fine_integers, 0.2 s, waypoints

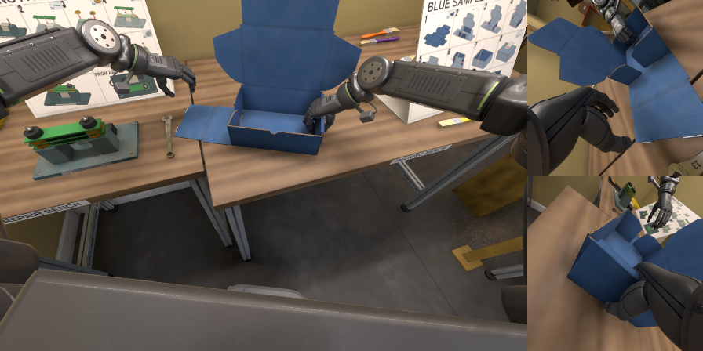R 572 -99 18, 3 -1 -100, 11 99 0, 9, tips 12 28 104, 17 47 103, 3 51 104, -11 49 101, -24 50 92. L 618 290 87, 31 -2 -95, -37 92 -14, 44, tips 13 -11 104, 18 -67 105, 4 -68 105, -10 -68 102, -23 -70 92. Base. Head 6 57. Camera 118 8 466, 54 5 -84, 10 -99 0
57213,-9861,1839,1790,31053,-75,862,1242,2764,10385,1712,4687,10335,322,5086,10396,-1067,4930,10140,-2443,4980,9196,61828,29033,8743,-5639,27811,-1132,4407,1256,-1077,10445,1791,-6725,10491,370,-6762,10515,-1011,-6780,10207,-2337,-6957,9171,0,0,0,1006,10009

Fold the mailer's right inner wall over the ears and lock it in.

57106,-9900,859,1827,31390,-27,1001,1267,2758,10346,1712,4786,10335,322,5236,10396,-1067,5080,10140,-2445,5186,9195,62049,29037,8584,-5644,27831,-1126,4387,1241,-1064,10452,1787,-6657,10488,374,-6693,10511,-1009,-6793,10209,-2341,-6968,9170,0,-6,-5,1011,10008
